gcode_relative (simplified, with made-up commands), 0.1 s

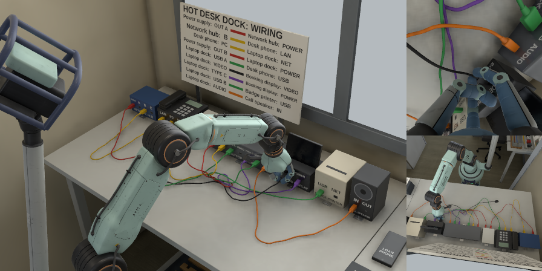R 615 -153 41, 27 0 -96, 96 0 27, 15, tips 0 28 102, 8 1 146, -10 0 146. Base. Camera -503 -884 1179, 59 56 -58, 65 -76 -7

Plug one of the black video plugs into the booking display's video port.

G91 G1 X0.0 Y0.0 Z0.0 A0.0 B0.0 C0.0 S20.0
M100 (index) 2.6 -3.1 0.4
M100 (middle) -0.5 -4.4 1.1
